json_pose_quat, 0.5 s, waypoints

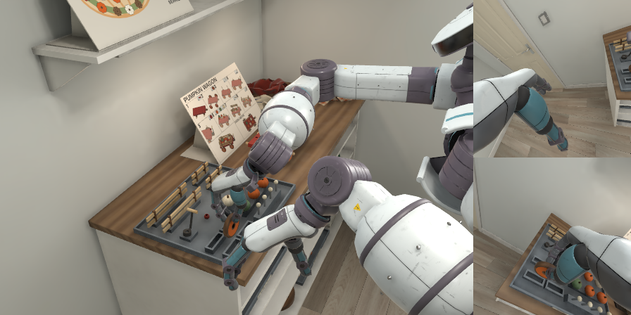R 620 294 140, 1 0 -100, 100 2 1, 9, tips 22 42 153, 33 71 155, 9 71 155. L 378 539 268, 1 0 -100, -83 -56 -1, 119, tips 21 14 152, 30 -130 154, 6 -130 154. Base. Camera 120 1052 897, 44 -72 -53, -87 -49 -6
{"right": {"position": [0.620, 0.294, 0.140], "rotation": [0.002, 0.700, 0.714, 0.003], "gripper": 0.009, "thumb": [0.022, 0.042, 0.153], "index": [0.033, 0.071, 0.155], "middle": [0.009, 0.071, 0.155]}, "left": {"position": [0.378, 0.539, 0.268], "rotation": [0.001, -0.883, 0.468, -0.004], "gripper": 0.119, "thumb": [0.021, 0.014, 0.152], "index": [0.030, -0.130, 0.154], "middle": [0.006, -0.130, 0.154]}, "base": [0.000, 0.000, 0.000]}

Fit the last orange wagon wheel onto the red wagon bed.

{"right": {"position": [0.669, 0.200, 0.183], "rotation": [-0.002, 0.701, 0.713, 0.002], "gripper": 0.000, "thumb": [0.023, 0.061, 0.147], "index": [0.031, 0.063, 0.152], "middle": [0.008, 0.060, 0.151]}, "left": {"position": [0.379, 0.538, 0.269], "rotation": [0.002, -0.884, 0.468, -0.003]}}
